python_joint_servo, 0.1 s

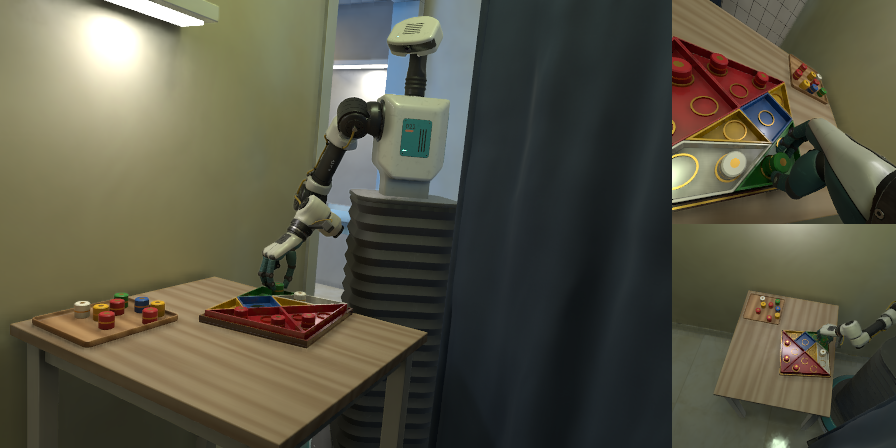R joints -36 19 126 -20 -76 73, 227 -369 852, 0 0 -100, 54 -84 0, 25, tips 15 27 124, 24 66 125, 6 67 125, -11 42 56, -22 42 51. Torso joints 426. Base. Camera 1532 -344 1206, -99 9 -14, 8 99 9
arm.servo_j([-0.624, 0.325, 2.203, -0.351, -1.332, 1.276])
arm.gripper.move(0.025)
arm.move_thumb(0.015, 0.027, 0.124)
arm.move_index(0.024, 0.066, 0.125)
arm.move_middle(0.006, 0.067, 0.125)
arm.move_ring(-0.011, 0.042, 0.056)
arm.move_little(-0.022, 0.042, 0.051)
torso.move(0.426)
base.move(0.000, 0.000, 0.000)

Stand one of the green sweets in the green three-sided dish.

arm.servo_j([-0.617, 0.327, 2.195, -0.348, -1.331, 1.276])
arm.gripper.move(0.010)
arm.move_thumb(0.016, 0.039, 0.121)
arm.move_index(0.023, 0.060, 0.124)
arm.move_middle(0.006, 0.062, 0.124)
arm.move_ring(-0.011, 0.043, 0.056)
arm.move_little(-0.021, 0.041, 0.052)
